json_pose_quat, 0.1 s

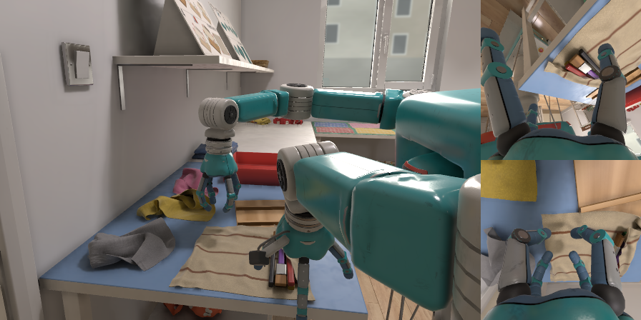R 550 -86 77, 1 0 -100, -67 74 0, 44, tips 0 -29 123, 29 0 123, 0 28 123, -28 0 123. L 366 144 62, -3 -42 -91, 100 -5 0, 126, tips 0 73 123, 95 0 110, 0 -73 123, -94 0 110. Base. Camera 405 646 371, 12 -96 -24, -99 -13 0
{"right": {"position": [0.550, -0.086, 0.077], "rotation": [0.002, -0.359, 0.933, -0.001], "gripper": 0.044, "thumb": [0.000, -0.029, 0.123], "index": [0.029, 0.000, 0.123], "middle": [0.000, 0.028, 0.123], "ring": [-0.028, 0.000, 0.123]}, "left": {"position": [0.366, 0.144, 0.062], "rotation": [0.148, 0.707, 0.673, -0.159], "gripper": 0.126, "thumb": [0.000, 0.073, 0.123], "index": [0.095, 0.000, 0.110], "middle": [0.000, -0.073, 0.123], "ring": [-0.094, 0.000, 0.110]}, "base": [0.000, 0.000, 0.000]}

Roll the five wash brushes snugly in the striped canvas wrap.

{"right": {"middle": [0.000, 0.029, 0.123], "ring": [-0.029, 0.000, 0.123]}, "left": {"position": [0.365, 0.145, 0.060], "gripper": 0.110, "thumb": [0.000, 0.065, 0.125], "middle": [0.000, -0.063, 0.126]}}
